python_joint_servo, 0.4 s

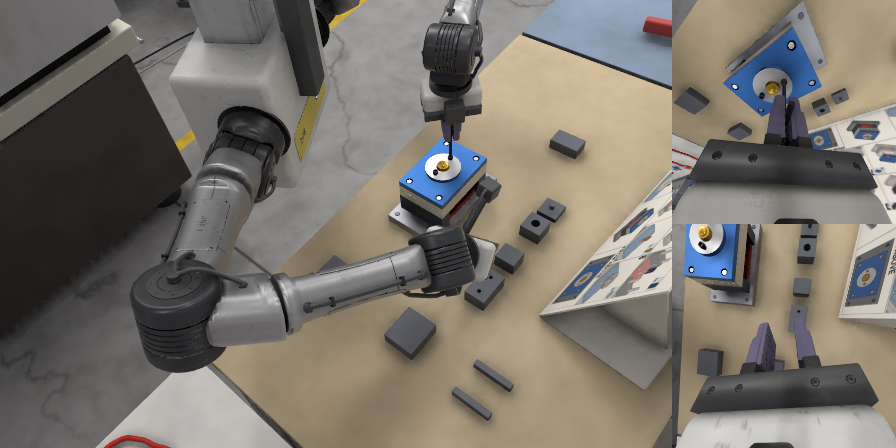R joints -21 114 18 119 143 -48 122, 430 -304 179, 16 63 -76, 97 -24 0, 26. L joints 114 10 -94 109 112 -82 23, 373 -61 187, 0 -1 -100, 96 28 0, 4. Torso joints 242. Base. Camera 459 -827 967, -25 55 -80, 96 22 -15
right.servo_j([-0.360, 1.996, 0.317, 2.083, 2.490, -0.838, 2.132])
right.gripper.move(0.026)
left.servo_j([1.994, 0.169, -1.648, 1.904, 1.962, -1.426, 0.408])
left.gripper.move(0.004)
torso.move(0.242)
base.move(0.000, 0.000, 0.000)

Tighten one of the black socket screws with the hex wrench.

right.servo_j([-0.361, 1.995, 0.316, 2.086, 2.489, -0.836, 2.132])
left.servo_j([1.892, 0.170, -1.557, 1.905, 1.896, -1.526, -0.486])
left.gripper.move(0.000)
torso.move(0.243)
